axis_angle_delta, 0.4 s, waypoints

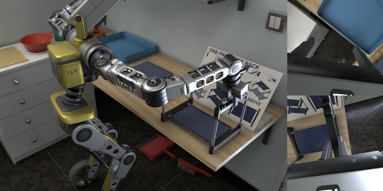R 438 -570 220, 33 6 -94, 17 -98 0, 17. L 344 593 262, 19 23 -96, 55 -83 -9, 110. Base. Camera -345 -1169 859, 43 72 -55, 85 -52 -1

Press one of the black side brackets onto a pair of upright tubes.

right position: 0.3 -0.4 0.0; rotation: -0.29 -0.65 -0.70 0.3; gripper: 0.0
left position: 0.0 0.0 0.0; rotation: 0.31 0.14 -0.94 0.4
base: 0.0 0.0 0.0
